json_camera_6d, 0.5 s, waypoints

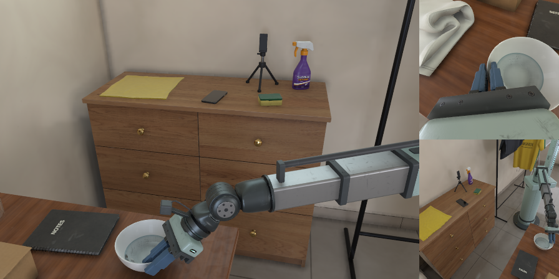R -130 281 778, -73 68 12, -37 -53 77, 12. Camera 663, -2 -89 -46
{"arm": {"position": [-0.130, 0.281, 0.778], "rotation": [-0.580, -0.513, -0.633, -0.369, -0.527, 0.765], "gripper": 0.012}}

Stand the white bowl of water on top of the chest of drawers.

{"arm": {"position": [-0.131, 0.267, 0.770], "rotation": [-0.580, -0.512, -0.633, -0.368, -0.529, 0.765], "gripper": 0.000}}
